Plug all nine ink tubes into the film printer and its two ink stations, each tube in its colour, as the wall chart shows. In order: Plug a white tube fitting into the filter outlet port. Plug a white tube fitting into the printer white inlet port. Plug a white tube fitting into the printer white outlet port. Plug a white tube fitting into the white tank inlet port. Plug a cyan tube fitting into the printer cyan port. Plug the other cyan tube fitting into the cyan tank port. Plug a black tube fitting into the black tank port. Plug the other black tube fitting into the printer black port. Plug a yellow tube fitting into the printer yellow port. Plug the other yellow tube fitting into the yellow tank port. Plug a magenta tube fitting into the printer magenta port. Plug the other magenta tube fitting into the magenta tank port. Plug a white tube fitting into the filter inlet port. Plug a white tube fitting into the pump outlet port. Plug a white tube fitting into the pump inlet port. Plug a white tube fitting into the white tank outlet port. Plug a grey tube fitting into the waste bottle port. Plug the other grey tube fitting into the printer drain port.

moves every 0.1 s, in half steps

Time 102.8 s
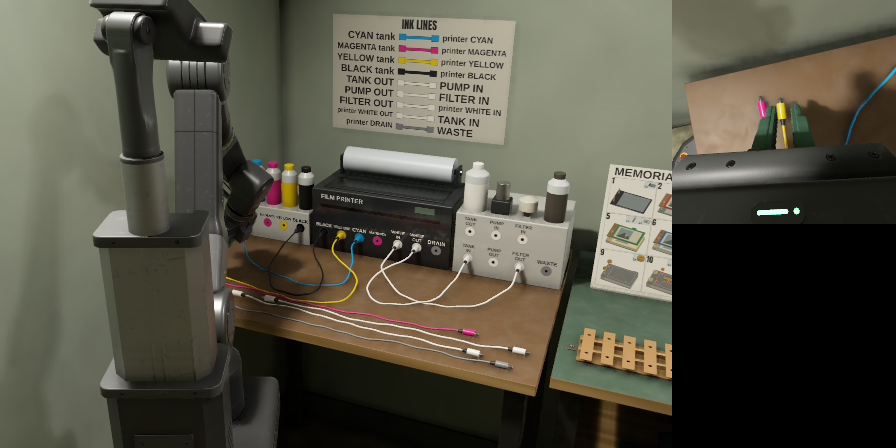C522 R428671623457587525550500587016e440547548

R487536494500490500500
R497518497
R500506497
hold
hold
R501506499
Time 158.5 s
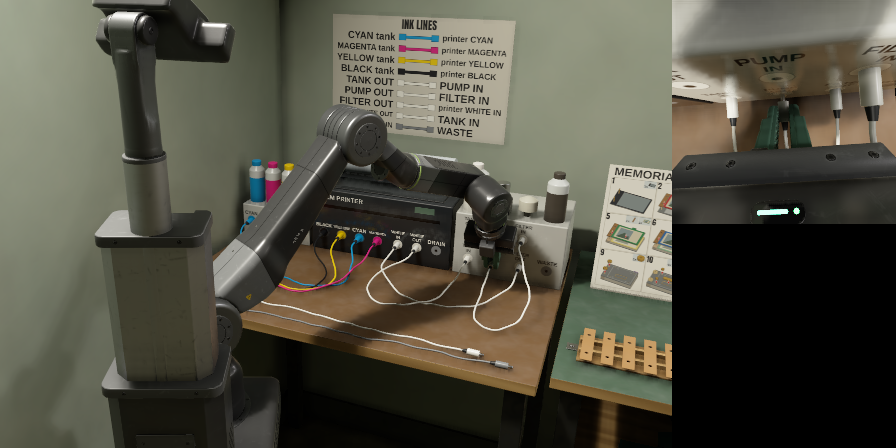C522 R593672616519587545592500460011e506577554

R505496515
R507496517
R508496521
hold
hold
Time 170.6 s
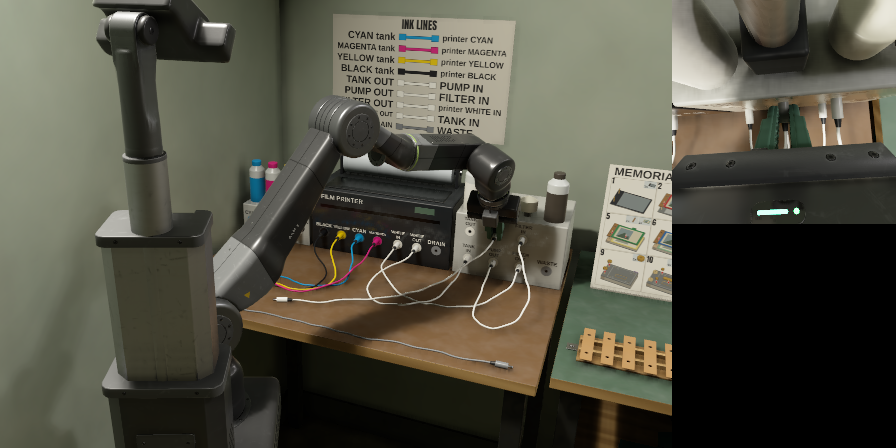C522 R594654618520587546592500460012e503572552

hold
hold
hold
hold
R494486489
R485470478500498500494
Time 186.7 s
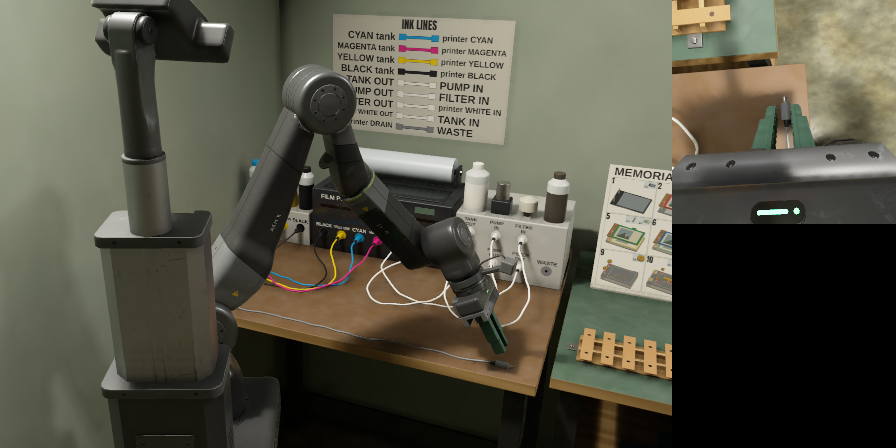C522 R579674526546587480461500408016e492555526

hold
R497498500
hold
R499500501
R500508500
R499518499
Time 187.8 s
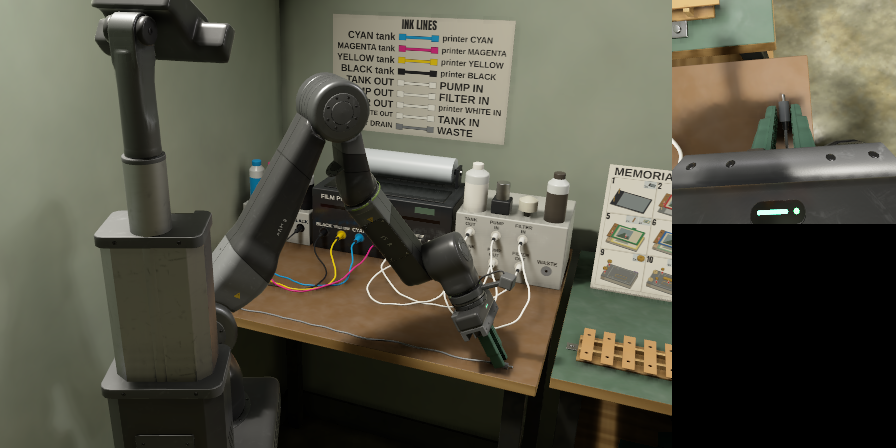C522 R579681526546587480461500408016e498558527

hold
hold
R497498500500500500484
hold
hold
hold
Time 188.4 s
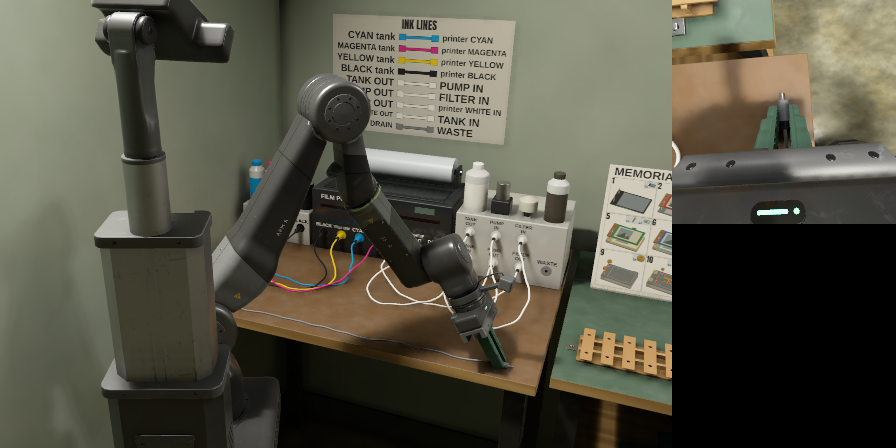C522 R579682526546587480461500408011e498558527

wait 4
R500500500
hold
hold
R499484501
R500464503
R503434508500494500500
R506412514500486500500
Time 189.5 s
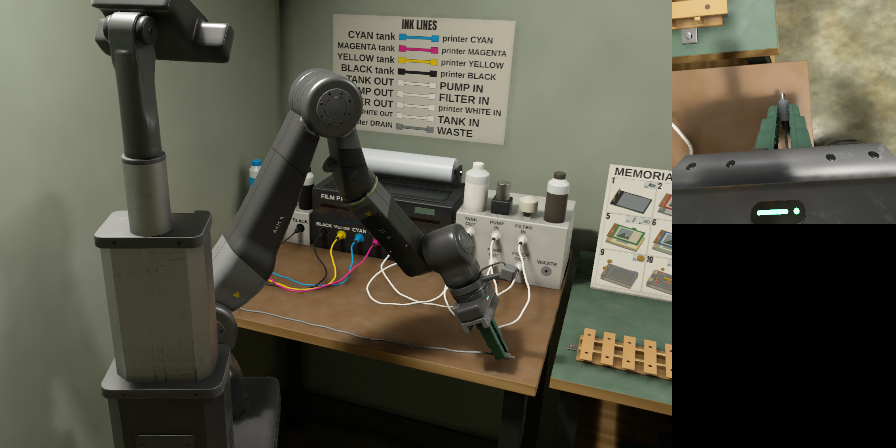C522 R580674526546587481462500407011e493555526

R510400522500480500500
R513398528500476500500
R520404537500472500500
R525418547499466501500
R530442554497464500500
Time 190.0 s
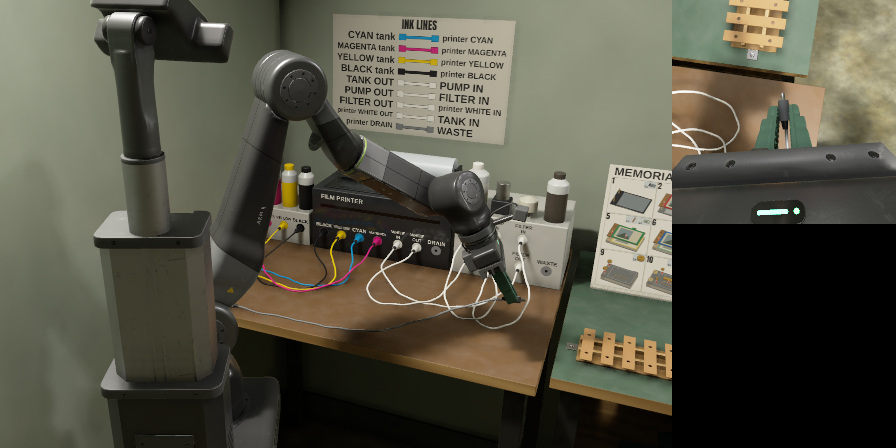C522 R584649535549587493486500401011e480548523

R533466559499464499500
R536484565501462499500
R537494566501462499500
R536500565500462500500
R535500566500464500500
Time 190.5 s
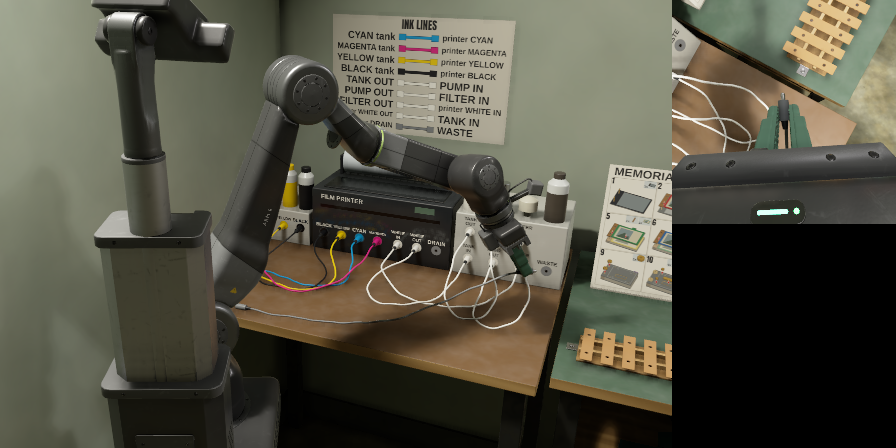C522 R594645552549587510521500402011e486551527

R535498566500464500500
R535498566500462500500
R535498566501462501500
R535498566503462500500
R533498565501462499500
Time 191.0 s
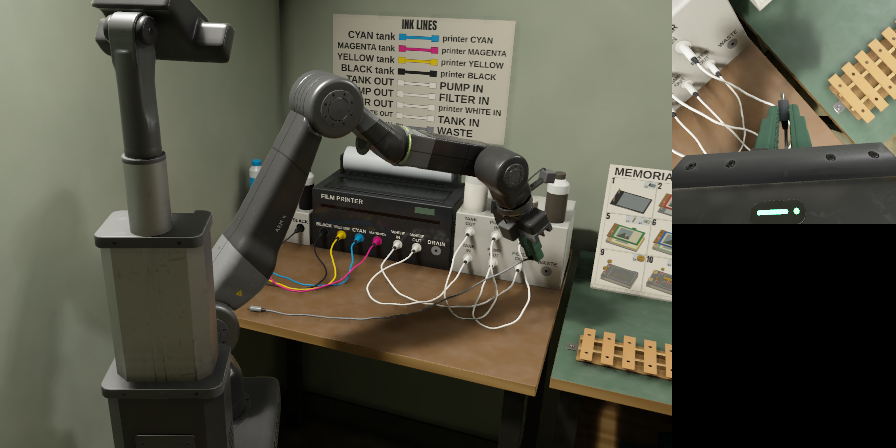C522 R603645569543587525550500413011e496559533

R533498565500464500500
R533498565500464500500
R533502562501462499500
R530520559501462499500
R527542554500464500500
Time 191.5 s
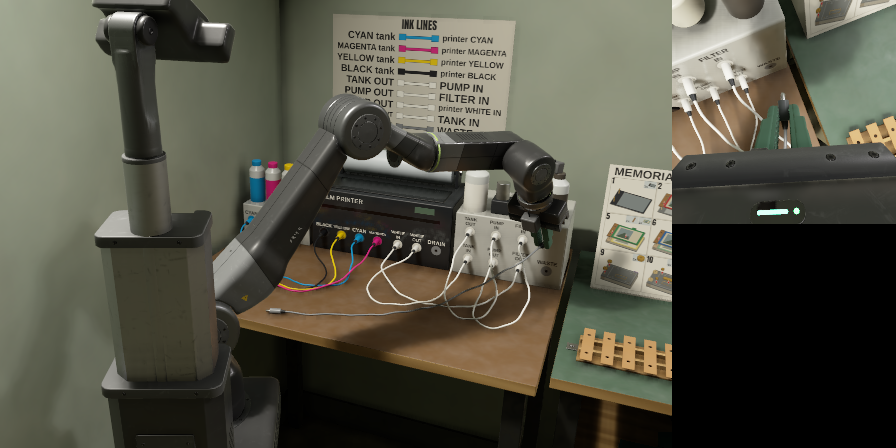C522 R612645586532587538577500436011e508571540

R521570543500470500500
R514590529501476499500
R508594521503480500500
R508582518501482501500
R508554521500488500500
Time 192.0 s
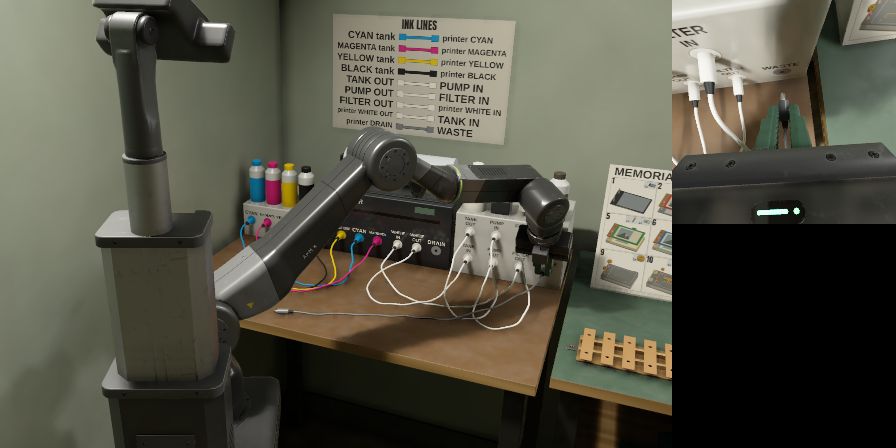C522 R618669597520587545591501458011e520587545

R507524522
R502504515
hold
hold
hold
hold
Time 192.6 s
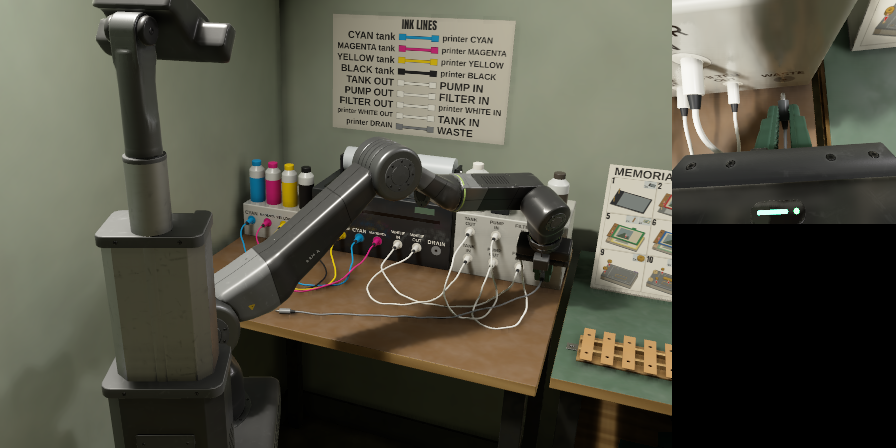C522 R619672600520587546592500460011e522591548

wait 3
R506496505
R511496512
R509498517
R507498517501500499500
R507496517
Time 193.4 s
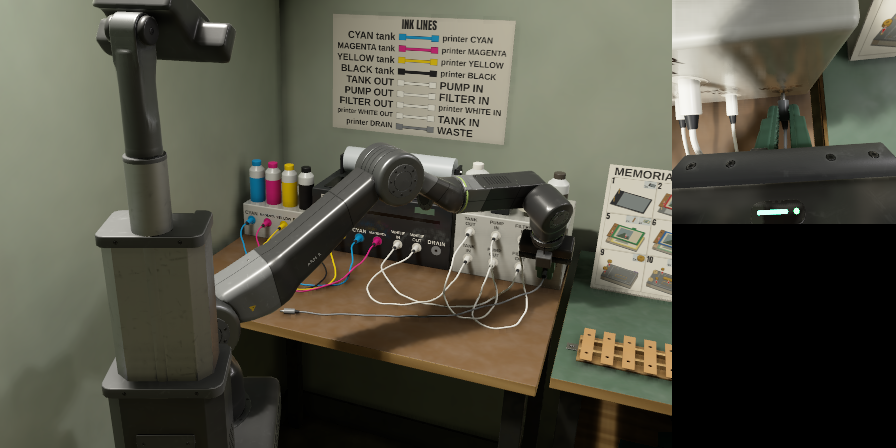C522 R621672603520587546592500460011e524594549

R507498517
R508498518
R509498519
hold
hold
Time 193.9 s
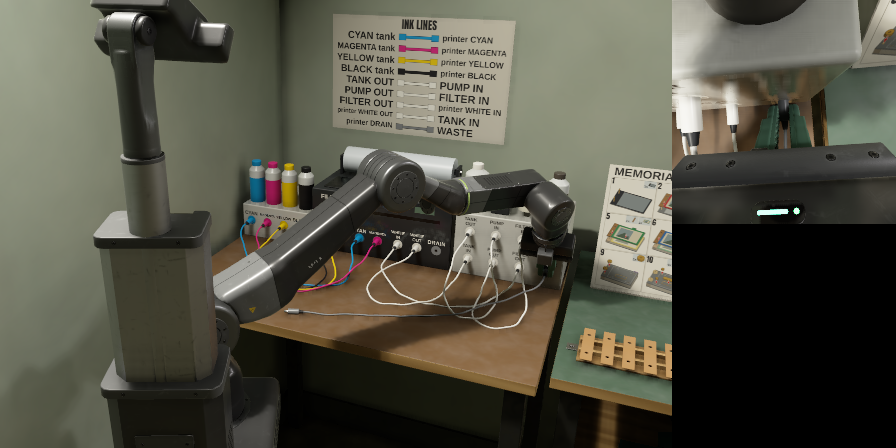C522 R622672605519587545592501461011e525598551

R500498503
R497498497
R498498496
hold
hold
R497498497500500500510
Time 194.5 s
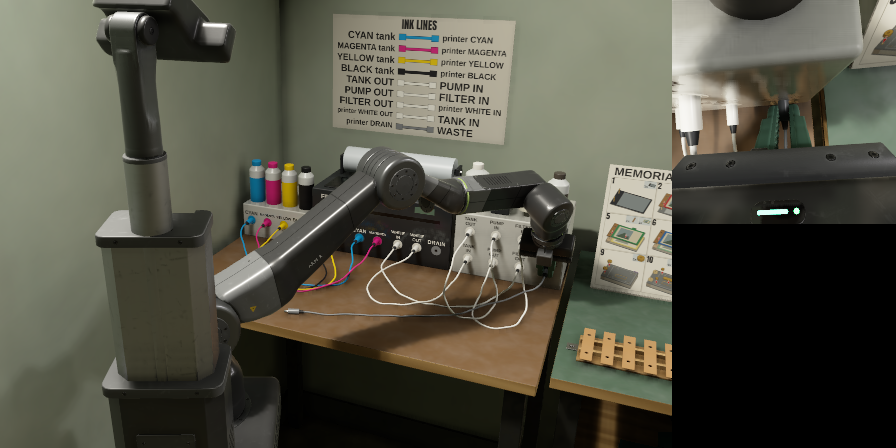C522 R622672605520586546592500460011e524596550

hold
hold
hold
hold
R499496499
hold
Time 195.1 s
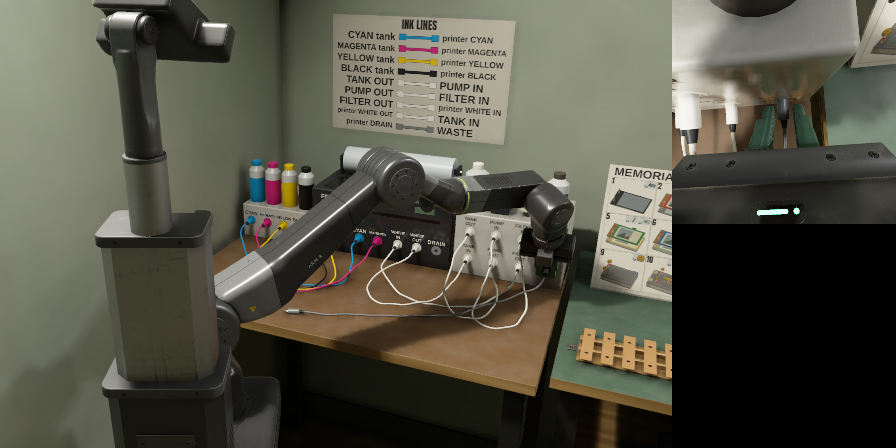C522 R622672605520586546592500460021e524596550

hold
hold
R497482494
R494462489
R491432481
R486412477500500500494
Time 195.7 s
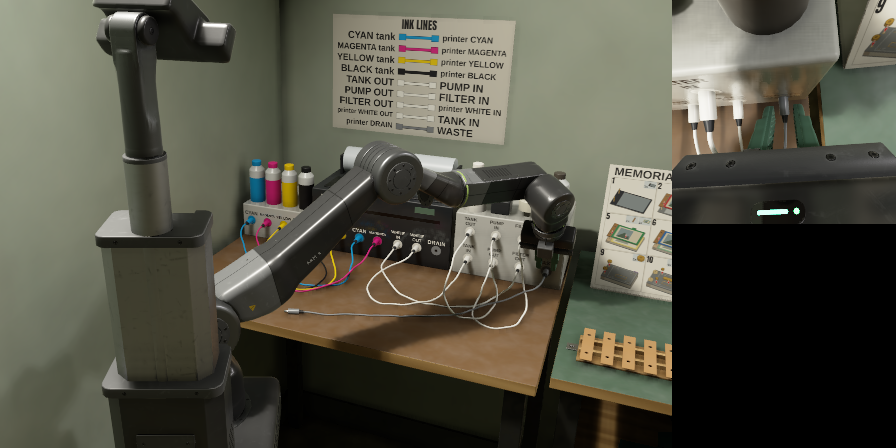C522 R621665603520586546592500460021e522592549

R474400472500496500500
R459406471500490500500
R431434472500482500500
R404464475499472501500
R390484476499468501500
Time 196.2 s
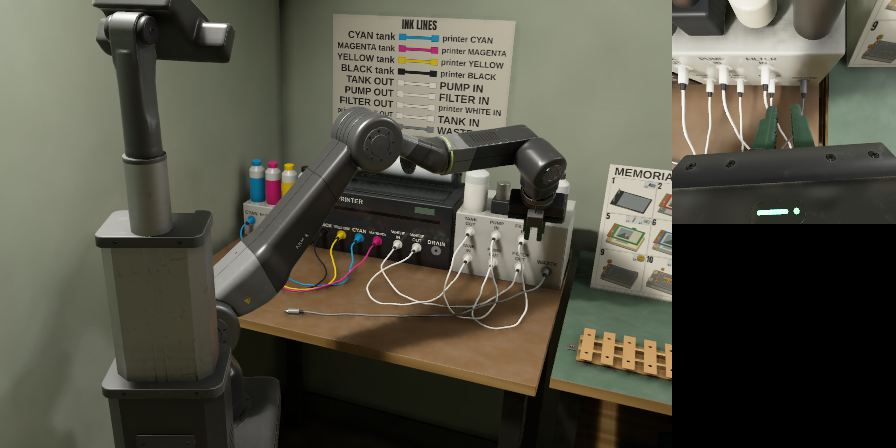C522 R607645596514586548596500472015e511573541

R386494478500466500500
R384500479500464500500
R384500479499464501500
R386500478499464501500
R386500478499464501500
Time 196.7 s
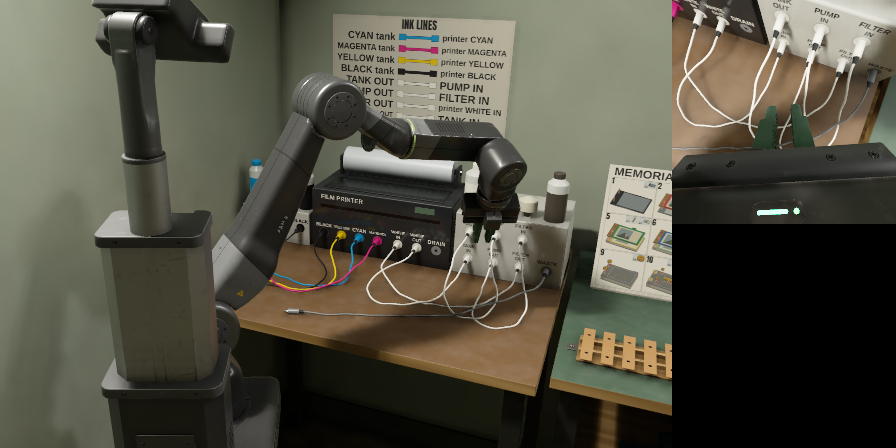C522 R576644590499587550600499504015e494558534

R384500479500466503500
R384500479501466501500
R386500478500464500500
R386498478499464501500
R386498478499464501500
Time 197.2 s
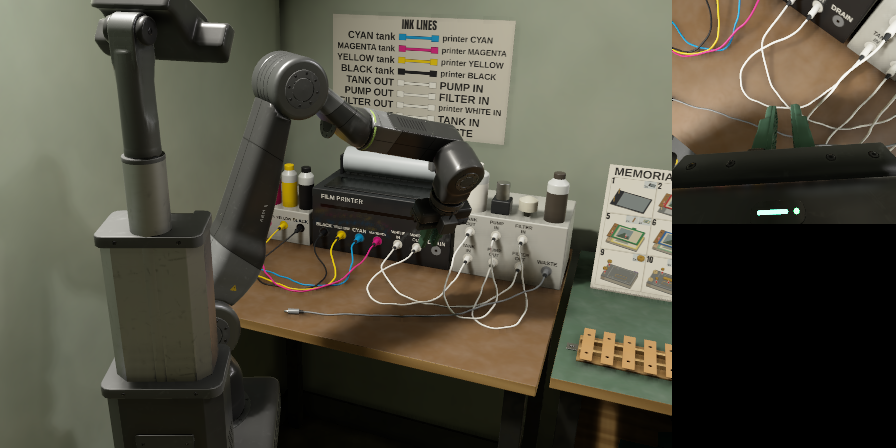C522 R549644585484586548595499532015e479549528

R386500478499464501500
R387500476500464500500
R387500476500466500500
R387500476499466501500
R387502476499464501500
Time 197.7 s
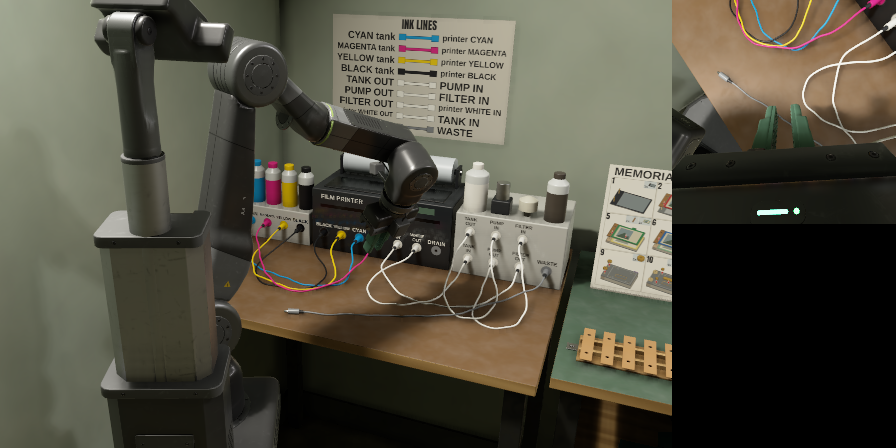C522 R516644578469587539578500563015e463543522

R388512477499464501500
R391524477500464500500
R398542478500466500500
R407556481499468501500
R418568483499470501500
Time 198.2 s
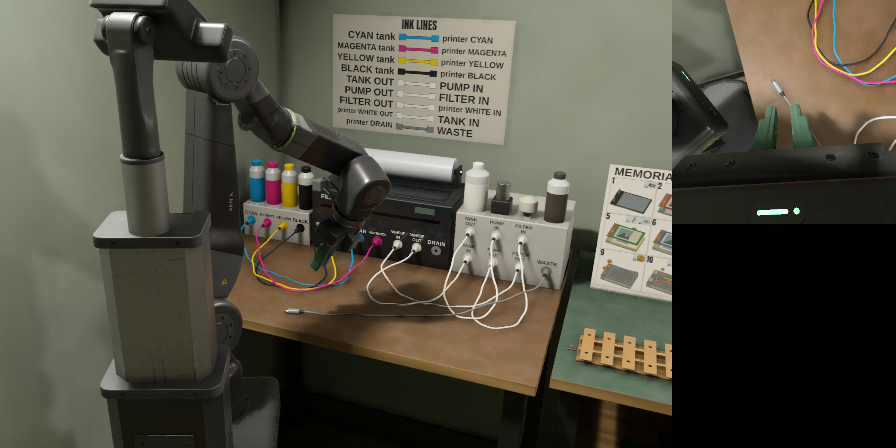C522 R488653572458587527554500584015e453541519

R431572487500474500500
R450558490501480501500
R468538493500488500500
R486518495
R496504499500498500500
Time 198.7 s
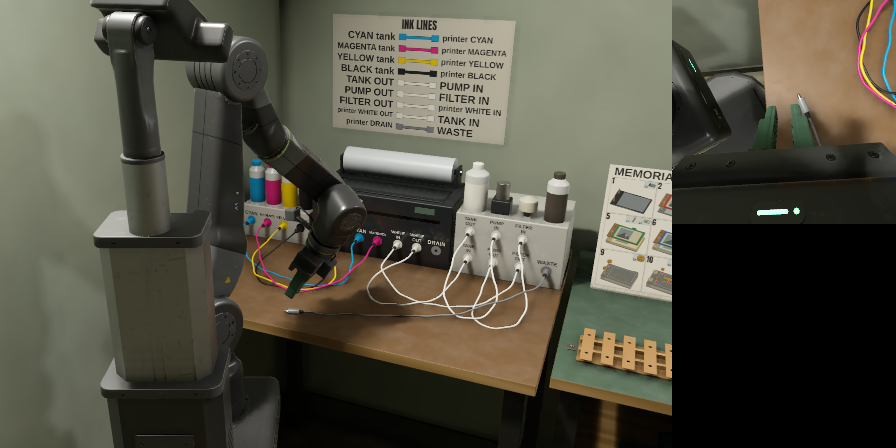C522 R476667569454587520540500592015e456542524

hold
hold
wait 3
R499502501
hold
hold
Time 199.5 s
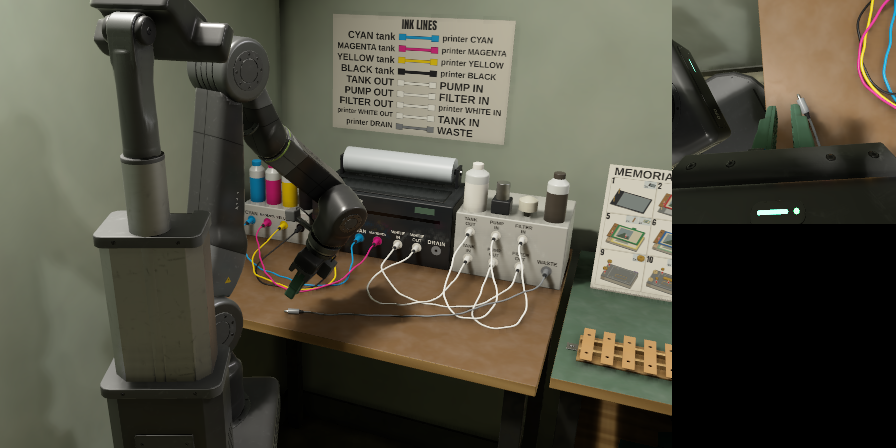C522 R476667570454587520540500592015e456542525

hold
R499504504500494500500
R500510508500488500500
R501514514500482500500
R501518517500478500500
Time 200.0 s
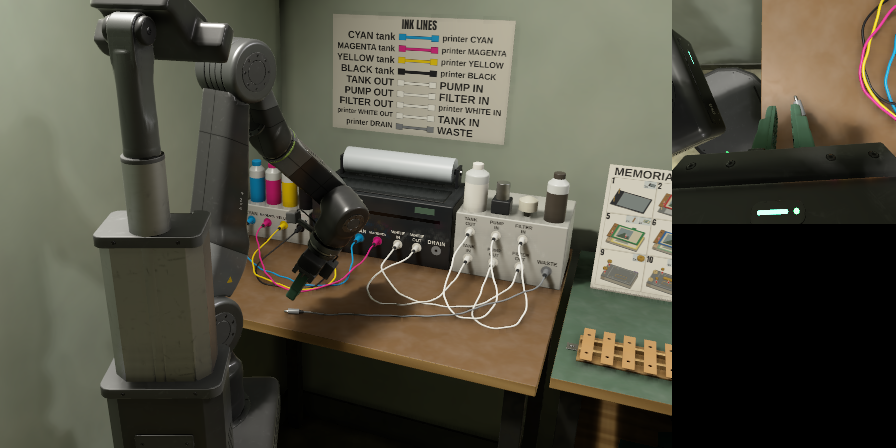C522 R477669572452587515530500595015e459543529

R500520518500476500500
R501520520500476500500
R501520520500476500500
R501522517500478500500
R499528510500486500500
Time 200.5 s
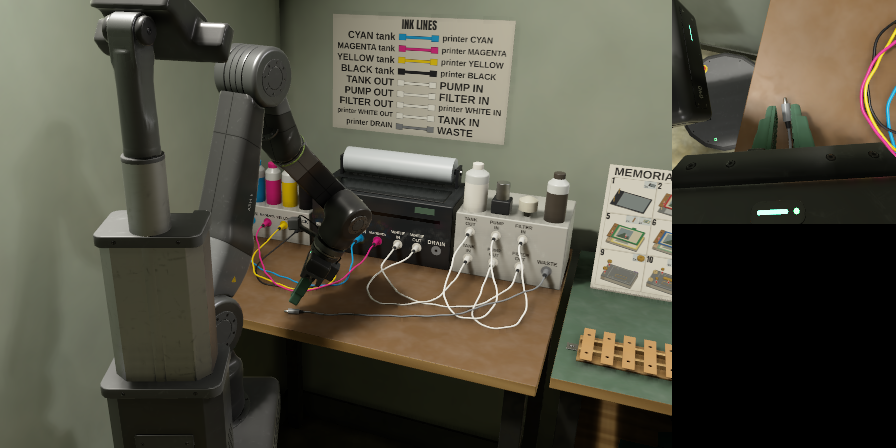C522 R477675577450586504509500600015e464547540

R499532504501494499500
R500532500501498499500
R499526499
R499514499
R499504499
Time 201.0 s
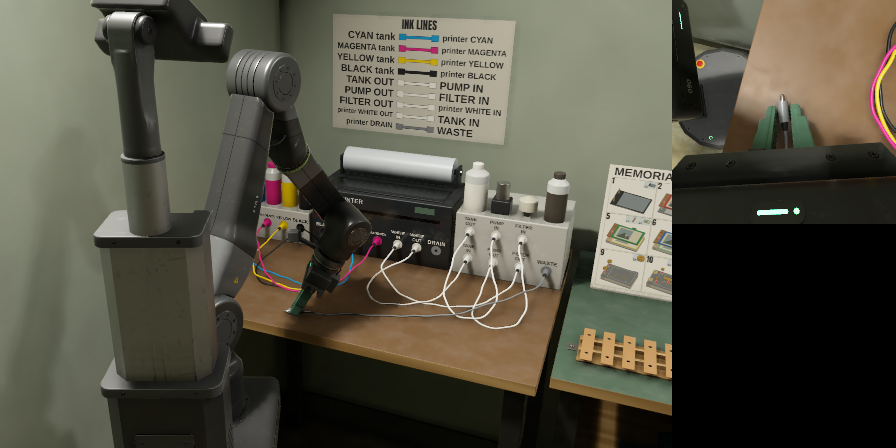C522 R477682577450587504507500600015e468551546

hold
R499498499500500500485
hold
hold
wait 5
R500484500
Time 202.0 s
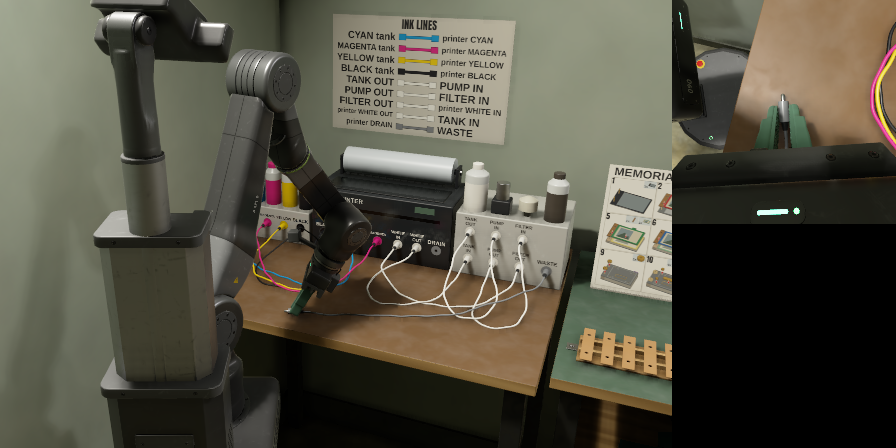C522 R477682577450587504507500600012e468551546

R501466501500502500500
R510446507500512500500
R522436512500522500500
R533438517500530500500
R541446521500536500500
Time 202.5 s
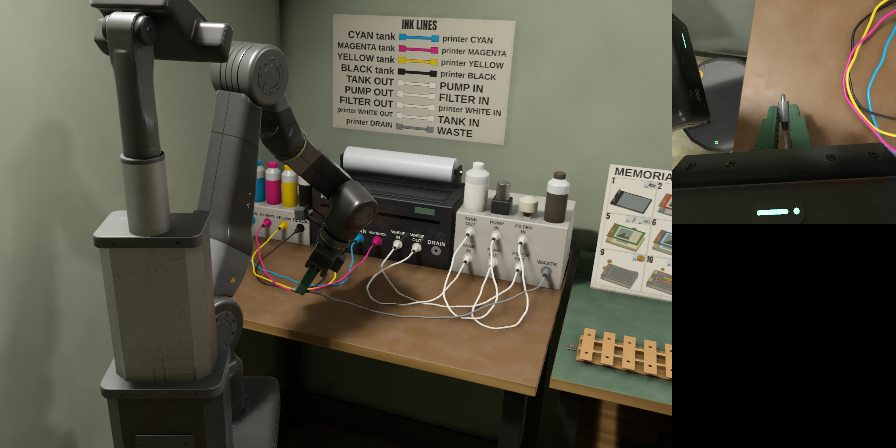C522 R482668580451587511522500598012e463546536

R544458523500538500500
R548468527500536500500
R554482530500536500500
R557490532500538500500
R558496534501538499500
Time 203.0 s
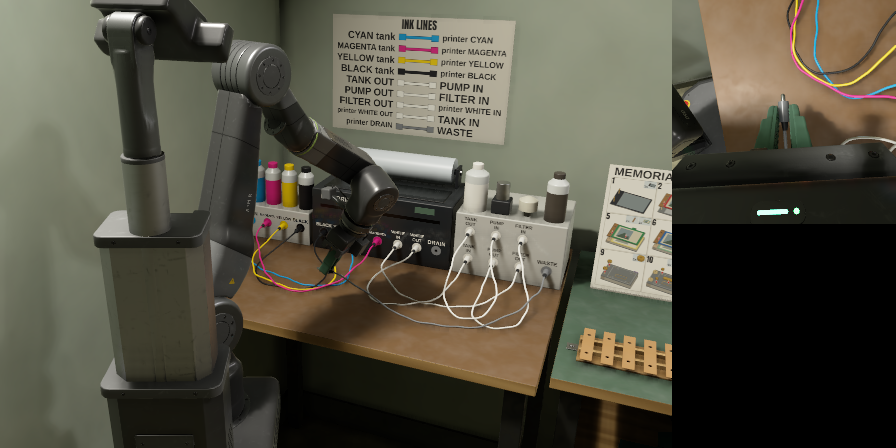C522 R494661587457587525551501586012e465545533

R560498535501536499500
R561500534500536500500
R561500534500536500500
R561500534501538499500
R560498532501538499500
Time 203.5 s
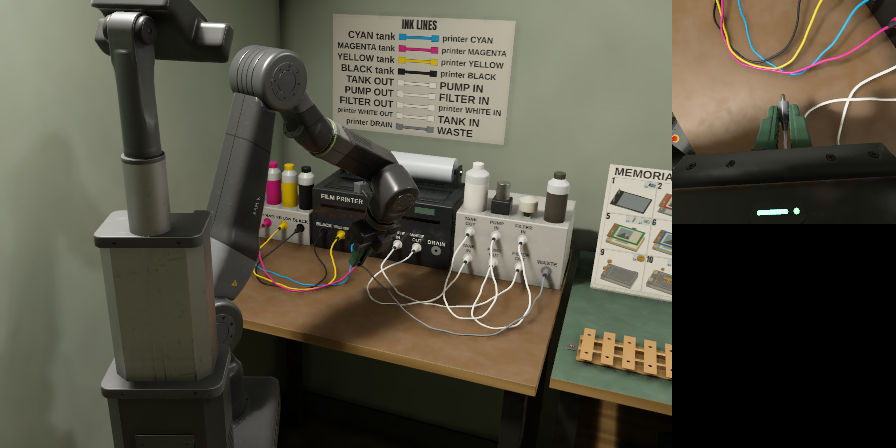C522 R513661597469586540579501561012e471548536

R561498531501536499500
R563498532501536499500
R563500532500538500500
R563498532499538499500
R561498531500536497500
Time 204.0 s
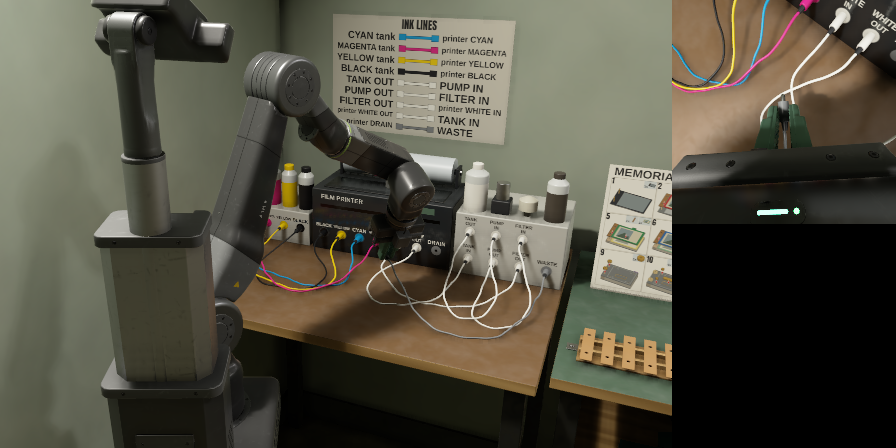C522 R530661606484587547595501530012e477551540

R561498531501536499500
R563498532501538499500
R563500532500538500500
R560500530500536500500
R557504530501536499500
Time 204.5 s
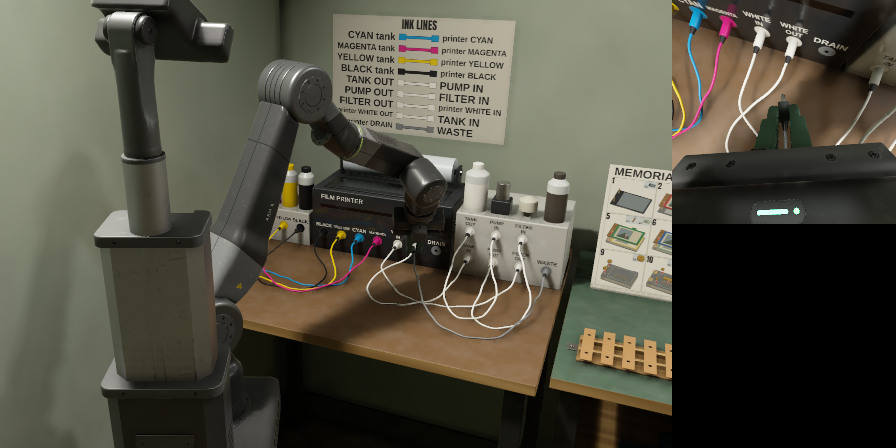C522 R547661615501587550600501496012e482556545

R547514529500538497500
R534526528500536497500
R523536529501534499500
R514540526501530499500
R508530526500520500500
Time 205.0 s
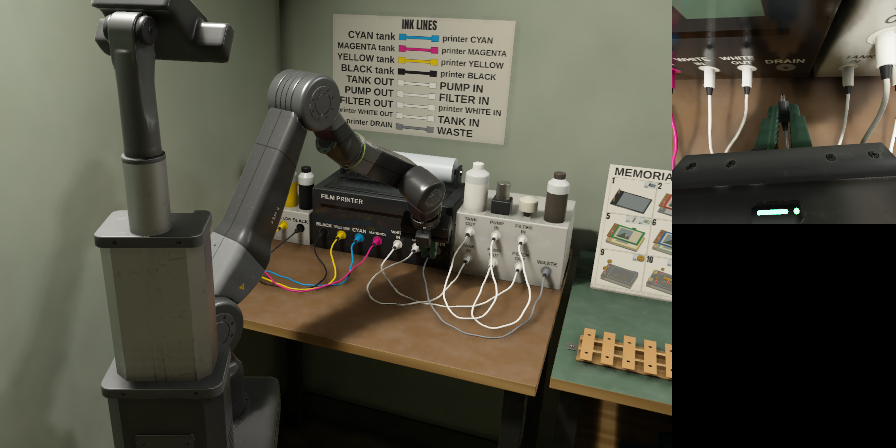C522 R556669623518587547594500465012e485561553

R510512525500510500500
R506502514500504500500
hold
hold
hold
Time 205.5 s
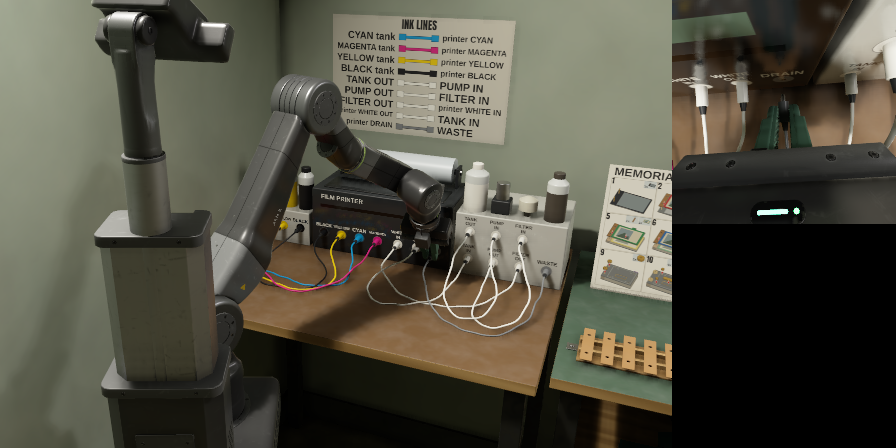C522 R558671626520587546592500460012e486563556

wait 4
R503496506501500499500
R508494515
R511496518
R508498515
R506498514
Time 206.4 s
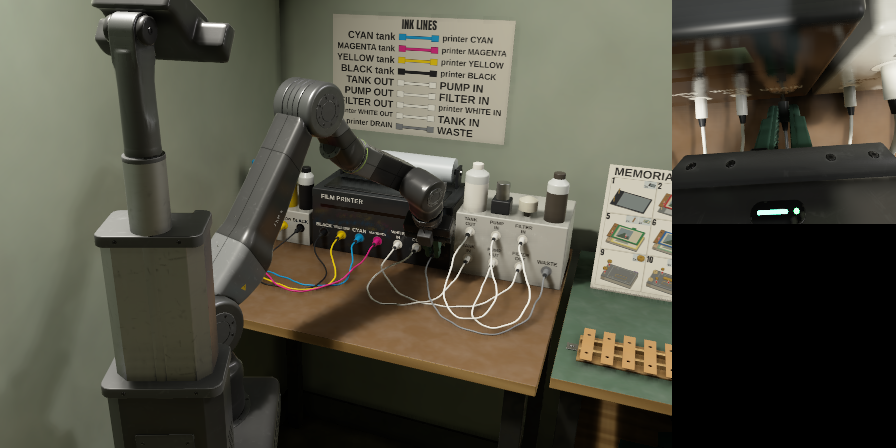C522 R560671630520586546592500460012e487565558

R505496515501500499500
R507496517
R507496519
R507496517
hold
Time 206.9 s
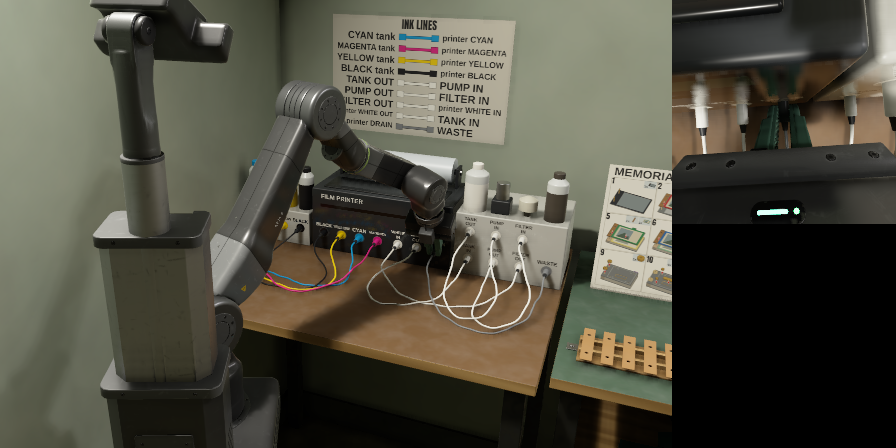C522 R561671632520587545592500460012e488567560

R499496501
R497496497
R497496494
hold
hold
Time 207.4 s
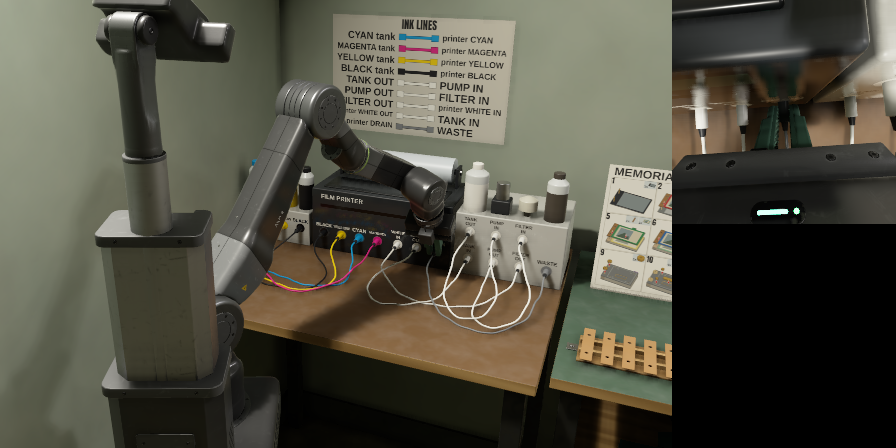C522 R561671632521586547592500460012e487566560

R496496496500500500510
hold
hold
hold
hold
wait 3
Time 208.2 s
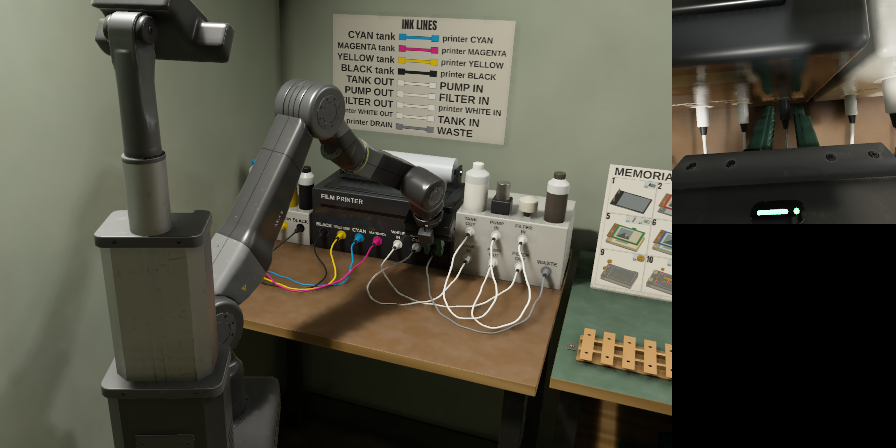C522 R561671632521586546592500460022e487566559

hold
R495484490
R490466478
R482440460500500500500
R476422446499500501500
R471414436
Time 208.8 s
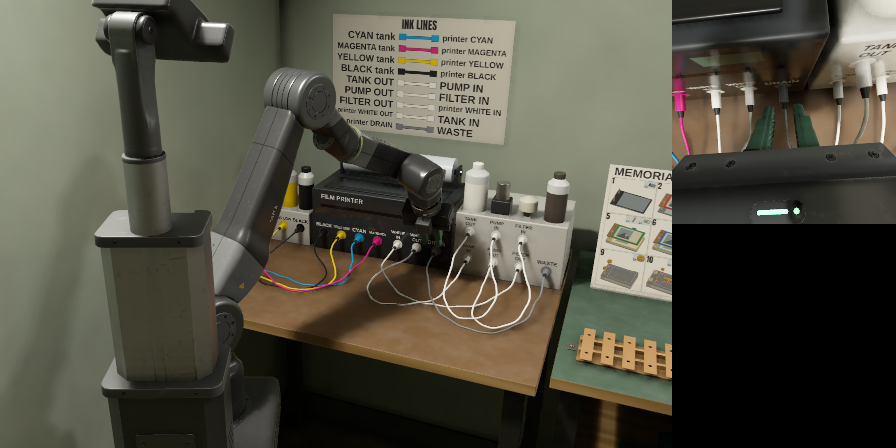C522 R558659624520586546592500460022e482558551

R470416432
R468418428
R465422423500500500538
R462432417
R460442413
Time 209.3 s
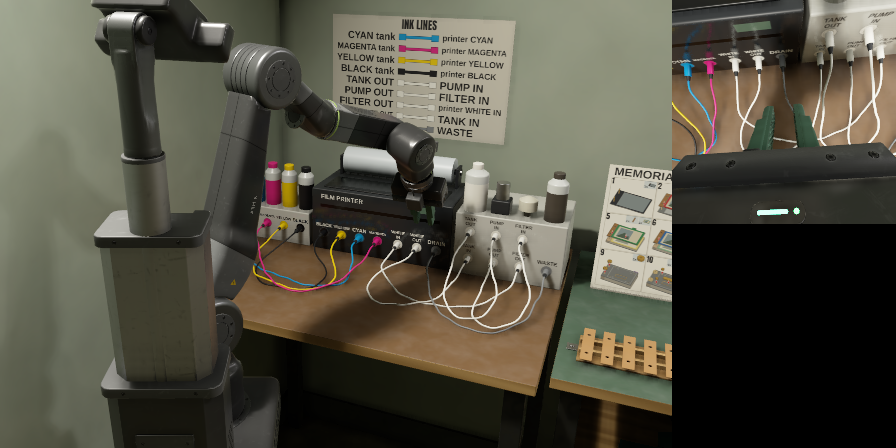C522 R549639604520586546592500460027e467546532

R458452409
R455462403
R455472400499500501500
R458480406
R467488429
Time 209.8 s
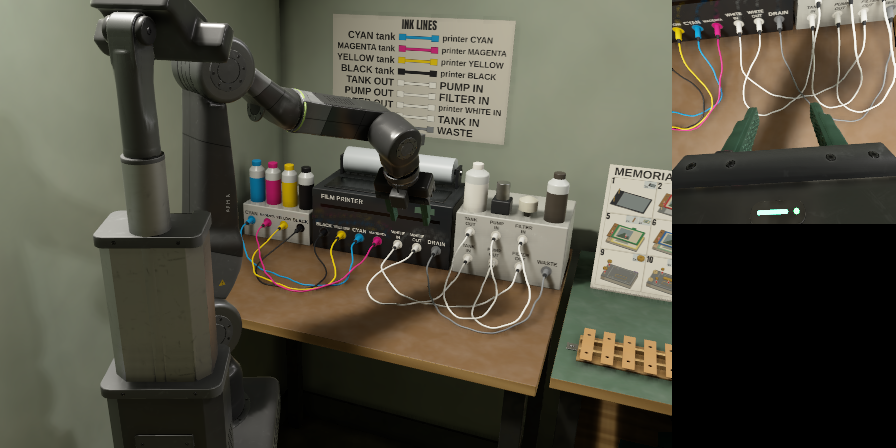C522 R538629579520586546592500460060e450540514

R478494453
R490498478
R495500493
hold
hold
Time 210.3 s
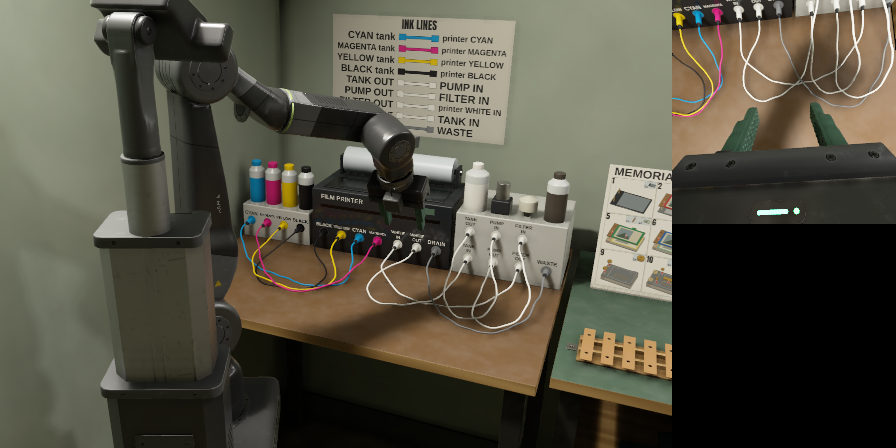C522 R535628573520586546592500460060e446539510

hold
hold
R499498501
hold
R499500501
